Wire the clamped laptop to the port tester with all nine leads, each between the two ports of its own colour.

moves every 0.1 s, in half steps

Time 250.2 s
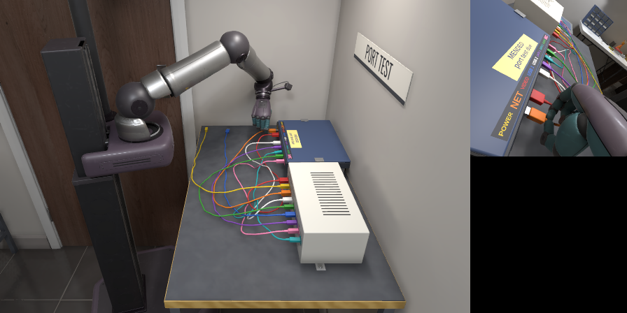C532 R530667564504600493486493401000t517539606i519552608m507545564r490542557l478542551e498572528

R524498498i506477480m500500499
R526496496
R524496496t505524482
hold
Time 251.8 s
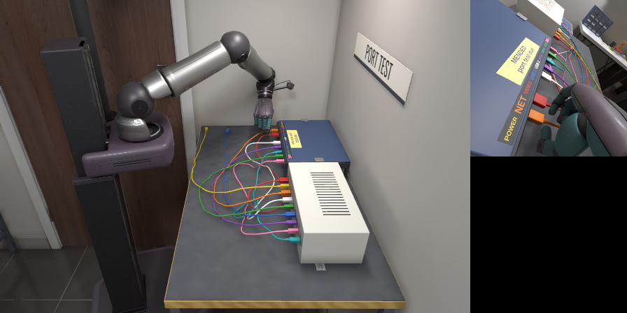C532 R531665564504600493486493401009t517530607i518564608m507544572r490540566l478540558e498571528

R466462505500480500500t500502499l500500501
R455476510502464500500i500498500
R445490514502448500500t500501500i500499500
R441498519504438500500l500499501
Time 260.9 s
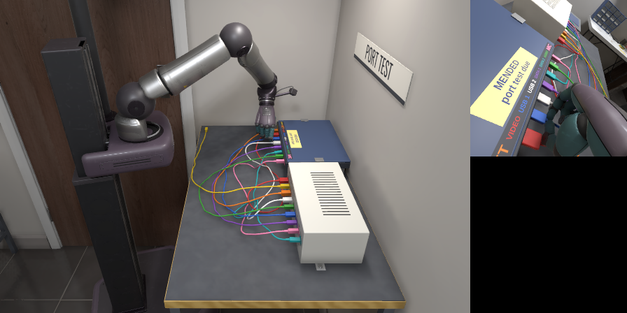C532 R532667548504600500489500401000t516539606i519553608m506544565r490542558l478541552e499562513

Rt502491501i499511500m500499508r500499505l501499504
Rt502490502i498511501
R500496496t502492501i499509501m500500502r500500502l500500502
R492480499500498500500t502494501i499505501m500500502r500500502l500500502
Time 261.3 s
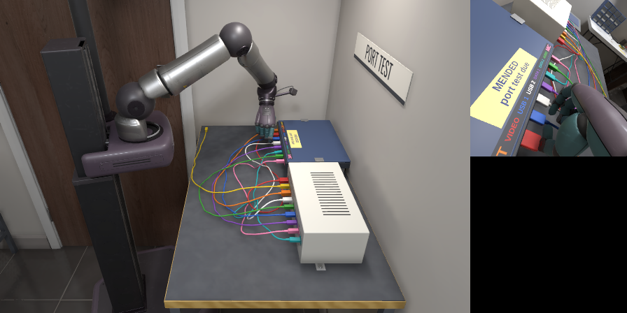C532 R532667547504600500489500401009t516531606i518566608m506543573r490541563l478540557e499562513

R480464502500494500500i500499500m500500501r500500502
R461464511500482500500t501499501i500497500r500500502l501500501
R445476520500468500500t500502500l501500501
R430490531500454498500t499503500i500498500
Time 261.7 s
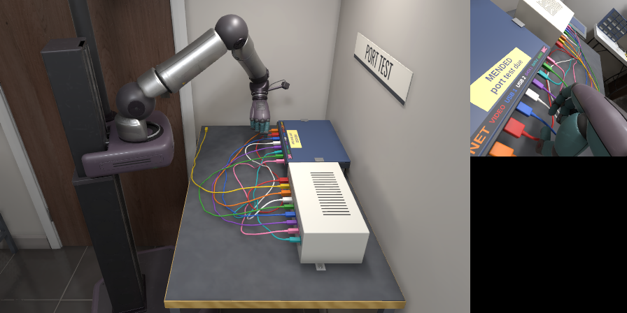C532 R525662550504600500502500400010t518529607i518564608m506543574r490541566l479540559e496557513

R421496538500444498500l500499501
R413500543500438498500
R411502545500434500500
R411504545500432500500
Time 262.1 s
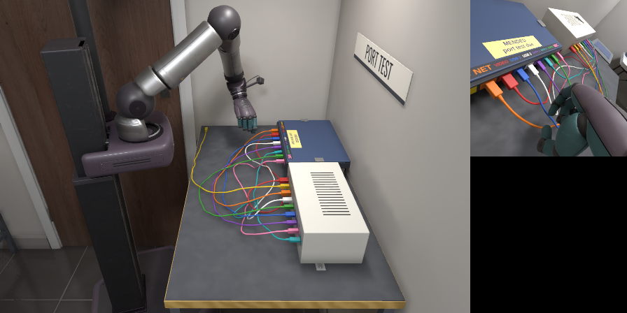C532 R511662558505600502539500408007t517531607i518563608m506543574r490541566l478539559e491551517

R411506545500432500500t500501500
R411510545502432498500
R409512545502432498500
R411516545502434500500
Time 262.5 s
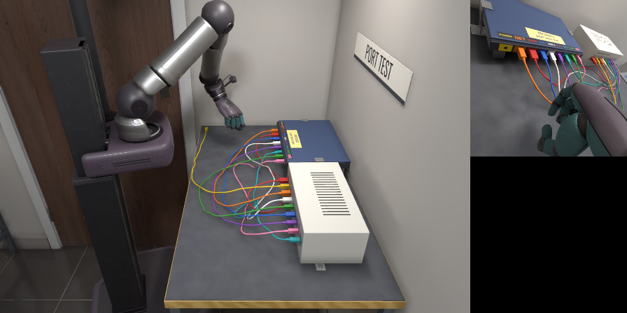C532 R495664567504600504573500431006t517532607i518563608m506543574r490541566l478539559e486548523

R411518545500434500500
R411522547500434500500
R411524547502432500500e485514545
R415524545502434500500e487518545
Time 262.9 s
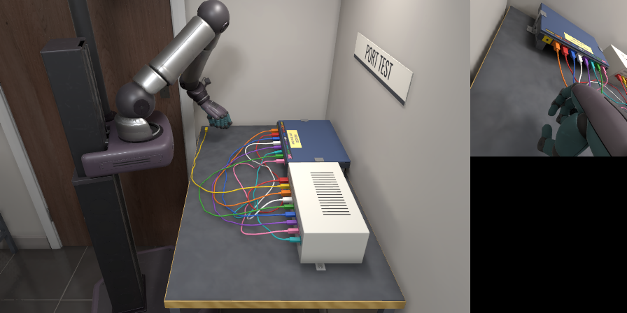C532 R480668575502600506594500466006t517532607i518563608m506543574r490541566l478539559e482549531

R419524540502438500500
R429522536502446500500
R440518531502456500500
R458512521502468500500
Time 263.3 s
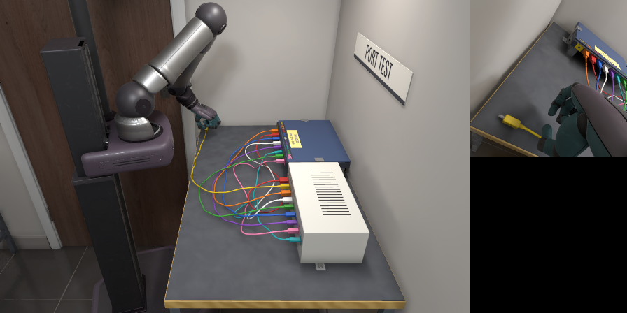C532 R468672582501600507600500497006t517532607i518563608m506543574r490541566l478539559e480552538

R471508514500478500500
R484502505500488500500
R492500503
hold
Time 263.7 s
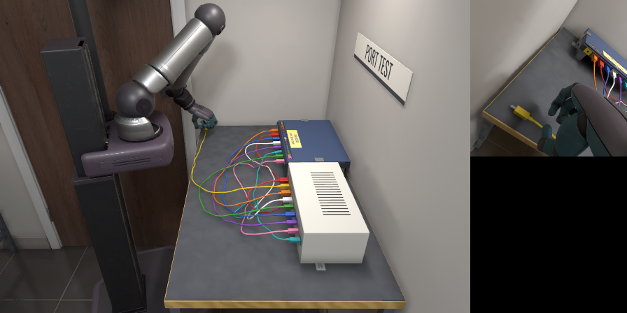C532 R465673584500600507600500504006t517532607i518563608m506543574r490541566l478539559e479553540

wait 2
R499514512502500500500
R498530526504498500500t500504500i501495500
R498542528
R500540520i500495500
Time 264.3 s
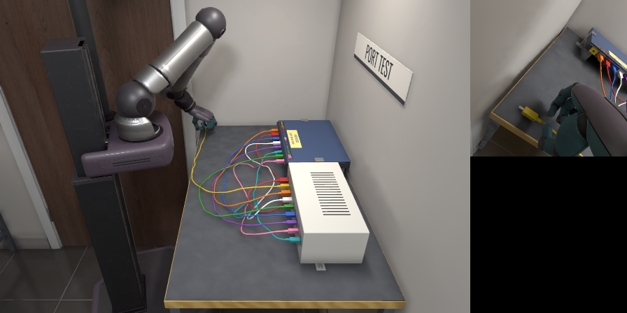C532 R465677587500600508600500505002t517534607i518560608m506543574r490541566l478539559e479557543

R499528508502500500500i500495500
Rt500501500i500495500
Rt500502500i501495500
Rt500498499i500499499
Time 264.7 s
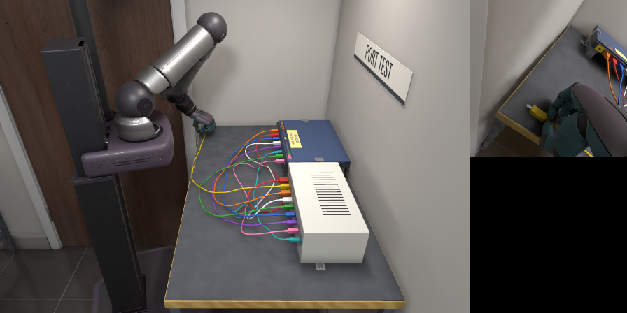C532 R465680589500600509600500505000t517536607i519555609m506543574r490541566l478539559e480560546

Rt501503497i501495497m500500499r500500499l501500499
Rt501508495i502491495m500500497r500500497l501500497
Rt501511494i502489494
Rt501510495m500500497r500500497
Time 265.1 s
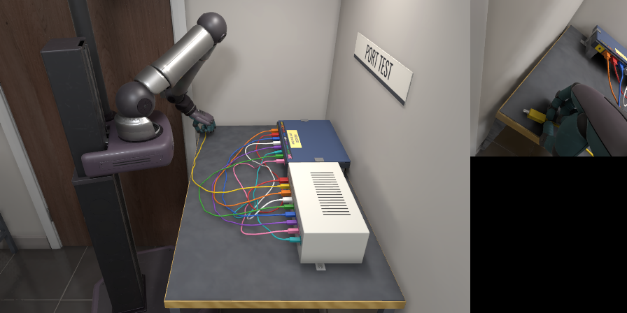C532 R465680589500600509600500505000t518537605i521552607m506543572r490540564l479539557e480560546

Rt501510495m500500497r500500497l501501498
Rm500500497l501501498
Ri501491494m500500497r500500497l500501498
R500496498t501510495i501490494m500500497r500500497l500500498
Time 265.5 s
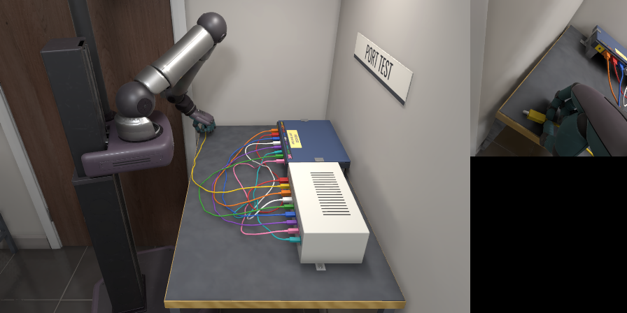C532 R465680589500600509600500505000t518538605i520552607m506543568r490540561l479540555e480560546

R500482498
R502468496500502500500m500500497r500501497l500501498
R511454491500512500500
R525450482500526502500
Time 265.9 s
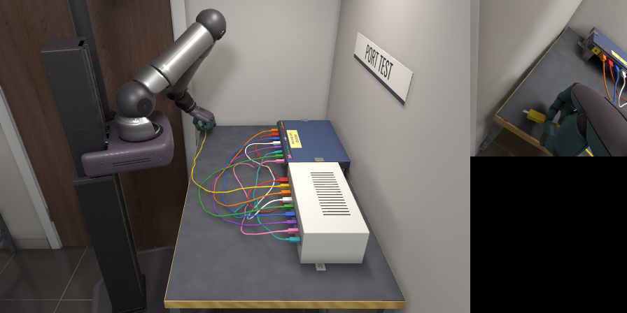C532 R465677588500600509600500504000t517537605i519552607m506543565r490541558l479541553e479557543

R544454471502542502500m500501498r500501499l500501499
R557460463502556502500e517478455
R567464457502564502500
R571464454502568502500m500501500r499501499
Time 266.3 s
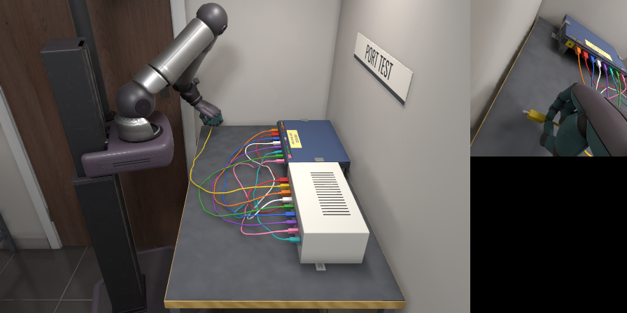C532 R473670584501600510598501478000t517538605i519552607m506544563r490542557l478542551e481552535

R573466456504570502500
R573470460504570500500
R574476466502570500500
R572482470502570500500
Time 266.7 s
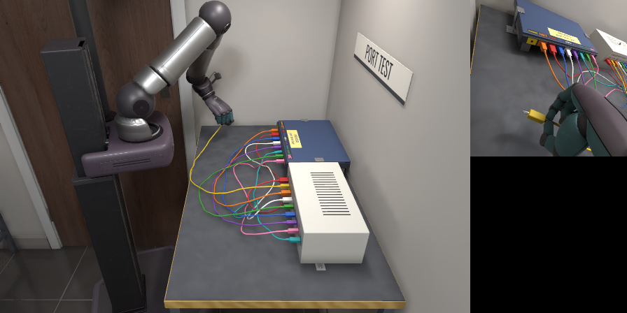C532 R488664576505599510577502436000t517538605i519552607m506545563r490543556l478542551e484550528

R573490478502570500500
R573496482504570500500
R573502490504570500500
R574506492504570500500
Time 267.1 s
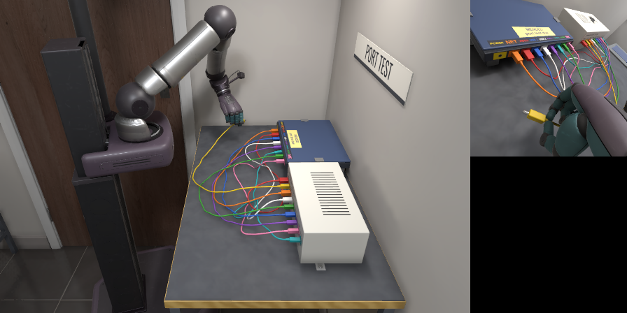C532 R501663573509599509543504410000t517538605i519552607m506545563r490543556l478542551e488553526

R574508496504568498500
R574510496502566498500
R574512496502558498500
R572514496502546498500
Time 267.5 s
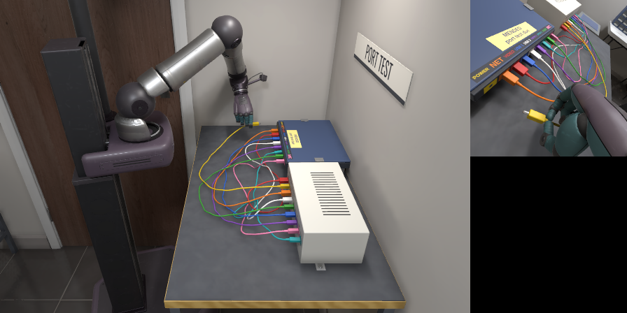C532 R515665572513599506504505400000t517538605i519552607m506545563r490543556l478542551e493561527

R564514497502530498500
R554514498
R534510497
hold
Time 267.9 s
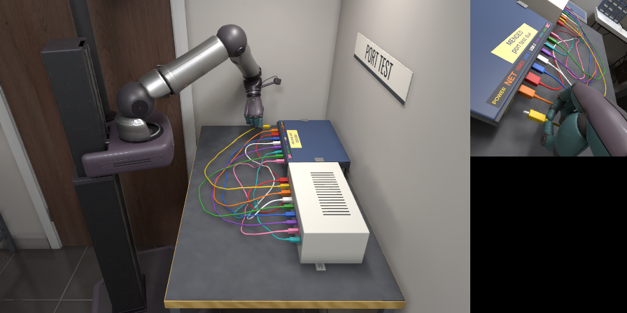C532 R524667572515599504491506401000t517538605i519552607m506545563r490543556l478542551e496567528

R504500498502500500500
hold
hold
R506498500500504500500
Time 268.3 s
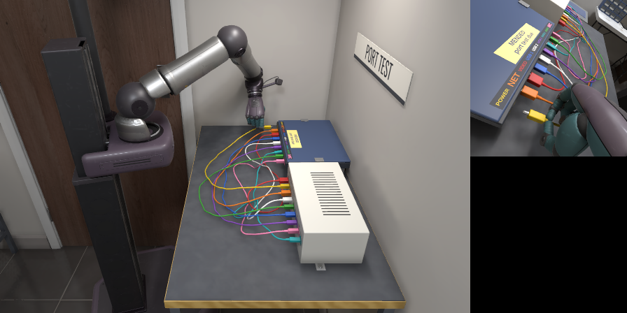C532 R525668572514599505491506401000t517538605i519552607m506545563r490543556l478542551e496567527

R514498499500506500500
R518498499
R518498499
R514498499500502502500
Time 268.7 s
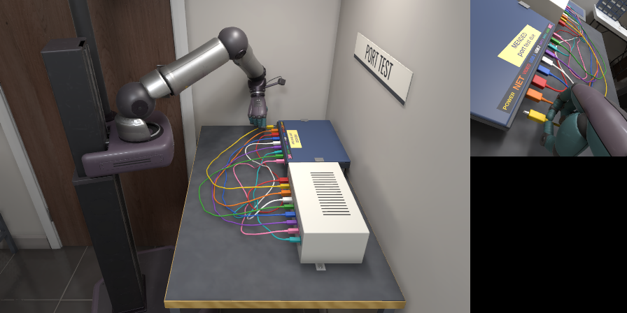C532 R528667572515599505488506401000t517538605i519552607m506545563r490543556l478542551e496568528

R512498497
R508498497500500500500
hold
hold
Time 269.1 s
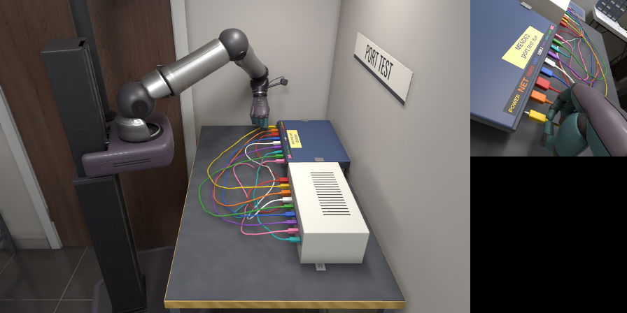C532 R530668572514599504488506401000t517538605i519552607m506545563r490543556l478542551e497569528

hold
R506498500t503517490i504484489
R510496501t504524483i505478482
R516496501t504524483
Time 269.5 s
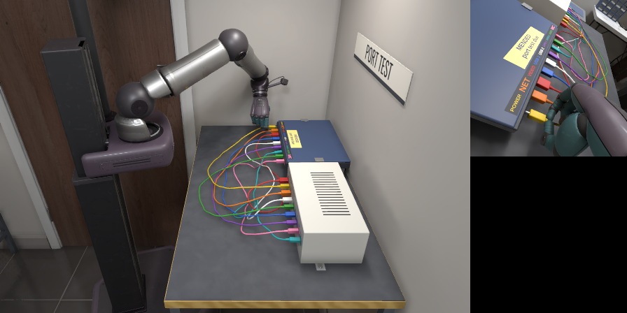C532 R530667573514599504488506401000t517539605i519552607m506545563r490543556l478542551e497570528

R520496498
R524498496t505524483i506478482
R526498496i505477481
Ri506477481
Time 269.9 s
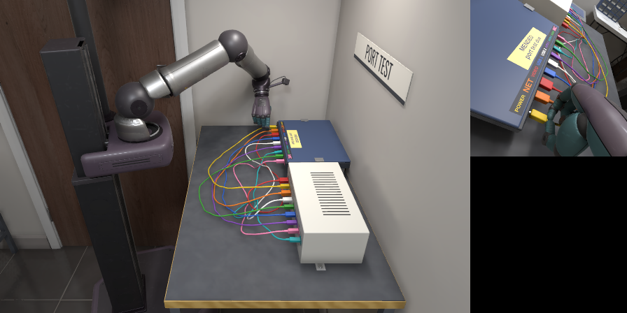C532 R532667573514599504488506401000t515540605i519552607m506545563r490543556l478542551e497571529

hold
hold
hold
R504498496
R496498496
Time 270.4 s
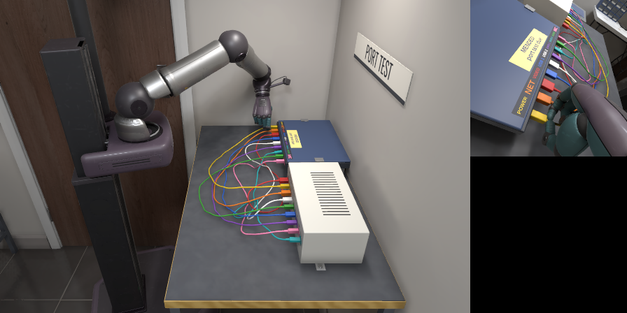C532 R533667573514599504488506401000t515540606i519552607m506545563r490543556l478542551e497571529

R496498496t505517488i504484487m500500502r500500502l501499501
Rt503504497i501498496m500499507r500499504l500499503
R500498498t502493501i499510500m500499506r500499506l501497506
Rt502491501i498511500m500499508r500499504l501498507
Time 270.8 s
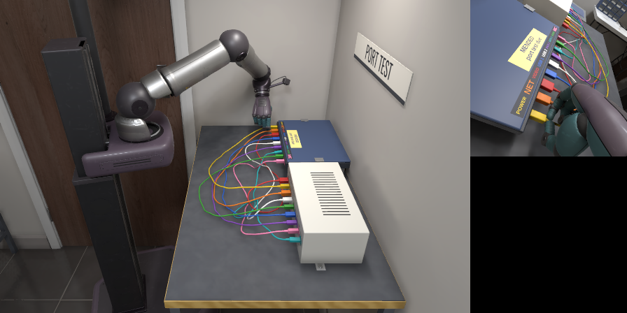C532 R532667573514599504488506401000t516538605i519554607m506544568r490542560l478540554e497570528

Rt502491502i498511501l501499505
R498496494t500496501i498510502m500499504r500500502l500500502
R489482493i498510502m500500502r500500502l500500501
R477466490500498502500r500500502
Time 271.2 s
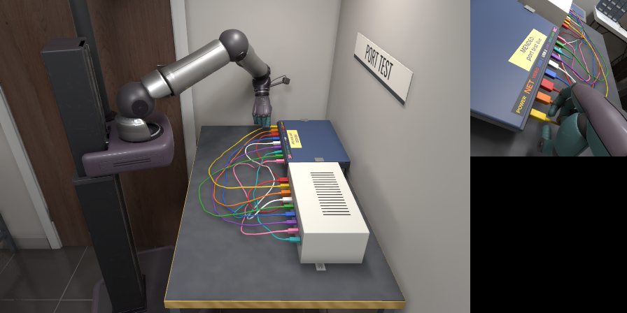C532 R532666573514599504488506401008t517530607i518563607m507543574r490541563l478539559e497570528

R456462479498490504500i499505502r500500502
R437468469497480508500t500501499i500497500
R430480453495468512500i500495500
R437486443495462514500r500499501
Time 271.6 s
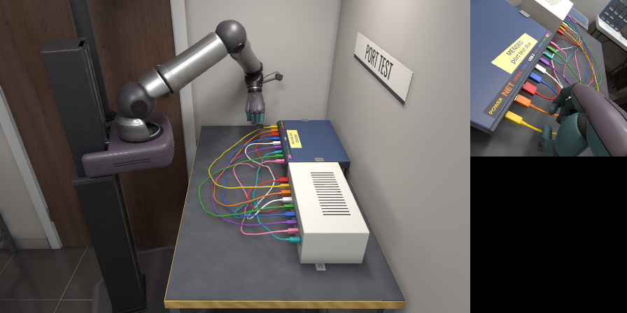C532 R523661568510599504498504400008t517531606i517565608m507543574r490541565l478539559e495561523

R461492443493460515500i500497500
R488492447493464513500
R503494460493472511500
R508496469494480506500
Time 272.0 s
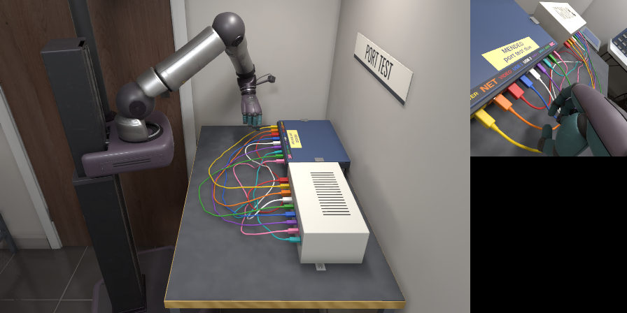C532 R518660559501600501520501402006t517532606i518563608m507543574r490540566l479539559e494556517

R505498482496488504500
hold
hold
hold
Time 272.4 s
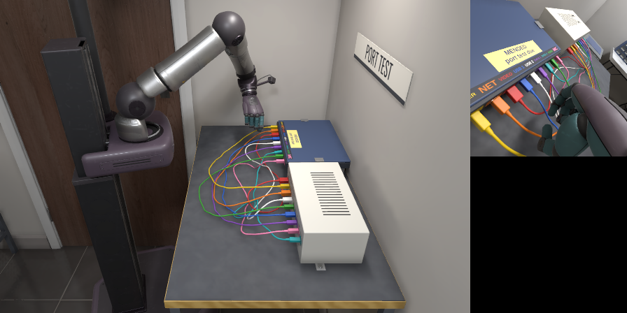C532 R519660557499600499525500403006t517532606i518563608m507543574r490540566l479539559e494555515

R493494492502494500500t500493501i500506500
R485490485502486500500t498482504i497518503
R474484474500474500500t498480512i497525515
R465480465500464498500t499475516i498535515
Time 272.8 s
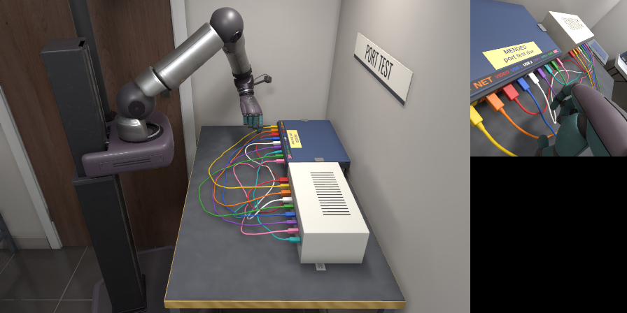C532 R516658555500600500535500406035t516514614i514584619m507543574r490540566l479539559e492552513

R457472457500454498500t500472512i500527509
R450468450500446500500t502478506i501515501
R446466446500442500500t500488501
R446468446500444500500t499495499
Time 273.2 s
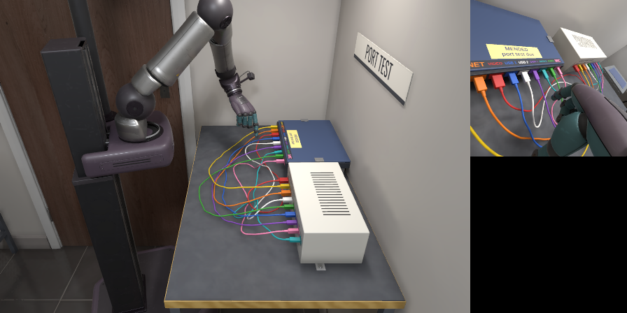C532 R508653546500600500563500422070t516489623i515606624m507543574r490540566l479539559e485541505

R452472454500450500500
R461476461500460500500
R472482470500470500500
R480488479500480500500
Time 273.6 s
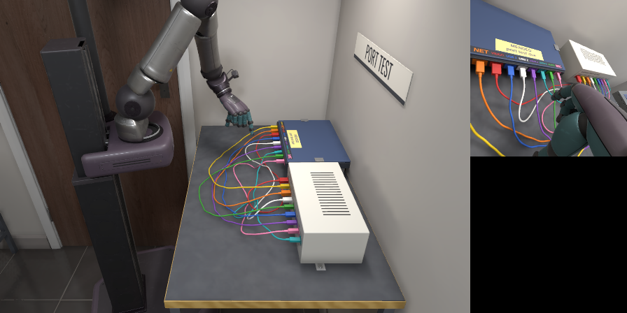C532 R502649540500600500579500439072t515487623i515606624m507543574r490540566l479539559e476532497

R489492489
R494496494
hold
hold
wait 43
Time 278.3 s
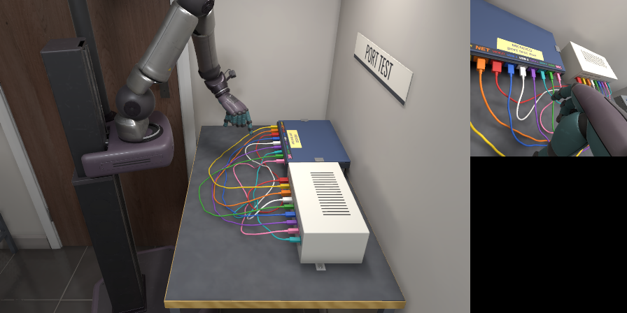C532 R501649539500600500581500441072t515487623i515606624m507543574r490540566l479539559e474530496

R502500480502504500500t500514502i500486502
R507502459502512500500t500517500i500482498e498496478
R513506429500522500500t500516497i500484496
R517508404500530500500t500511491i500487485
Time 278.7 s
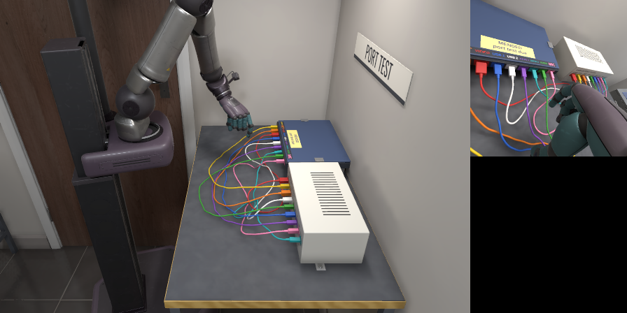C532 R502649534500600501577500436047t515503623i515588623m507543574r490540566l479539559e473530493

R522512376500538500500t500512484i501489485
R527514355500544500500t500511486i501490488
R530516343500550500500t501512491i502490496
R532518339500552500500t501511496i501489499
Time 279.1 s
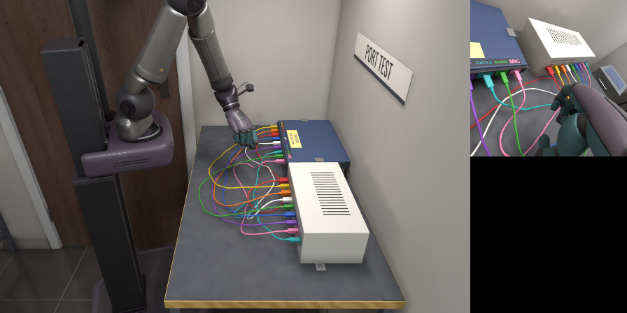C532 R507652507500600501555501417024t516519607i517572608m507543574r490540566l479539559e470528484

R536520339500554500500t502511499i501495500e495510438
R538524341500556500500i501495500
R538526347500556500500t500501499i501495498m500500499r500500499l500500499
R539526357498554500500t499496500i500497500m499500500r500500501l501500500
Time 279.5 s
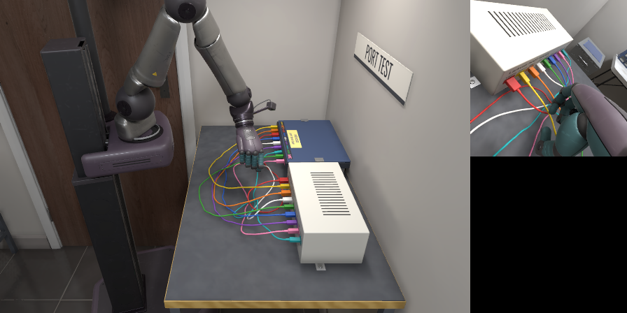C532 R514657480500600501525501403012t517527606i518565607m507543574r490540565l478539559e470530473

R534524375498548500500t499500500
R530520397498540498500t500502500m500500501r500500501l500500501
R520514424498530498500i500499500
R514508449498520498500t501509497i502491496m500500498r500500498l500500499
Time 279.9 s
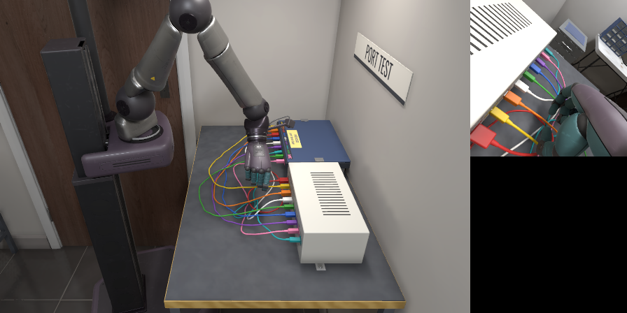C532 R519660464500600501503501400011t517528606i518565608m506543574r490540566l478539560e473535466

R506504473500510500500t501501500i500501500m500501500r500500499l501500500
R501502488500504500500t500500501i499502501
Rm500500501r500500501
hold
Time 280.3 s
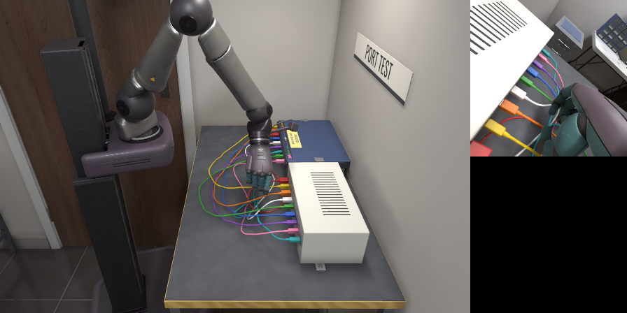C532 R520661460500600500499500400010t517529607i517565608m506544574r490540566l479539560e474536465

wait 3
R498500502
R498500504
hold
hold
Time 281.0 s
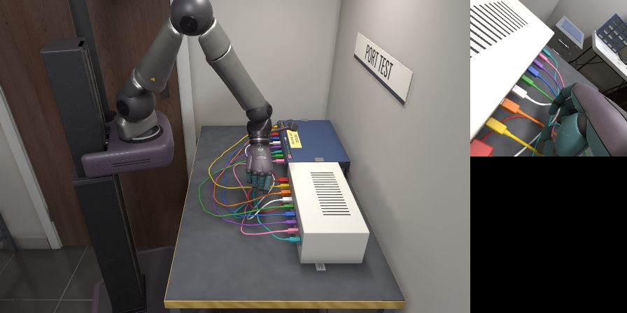C532 R520661460500600500499500400010t517529607i517565608m506543574r490540566l479539560e474536465

R498498500
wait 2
R514500499t500502499i500498499
R530502500498502500500t501505498i501495498m500500498r500500498l500500498
R548506500496504500500t500502499i500498499m500500501r500500499l500500499
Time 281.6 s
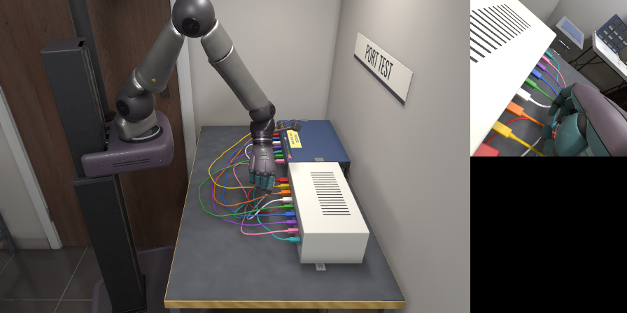C532 R523661460500600500498500400006t518532605i518562607m506543573r490540565l479539559e475537465

R554512500t501505498i501495498m500500498r500500498l500500498
R542522501496502500500t500500501i500500501m500500501r500500501l500500501
R524528500t500501500i500497500r500501500
R508528499t500497501i500502501r500500501
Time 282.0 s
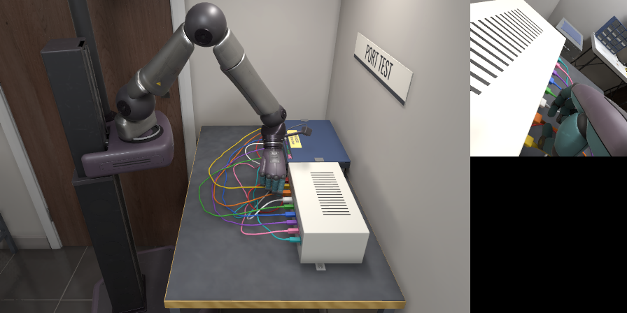C532 R530665460499600498497498400003t518533606i518560607m506543574r490540565l479539559e481542465

R502522500500500498500t500499501i500501501r500500501
R498514500
hold
hold
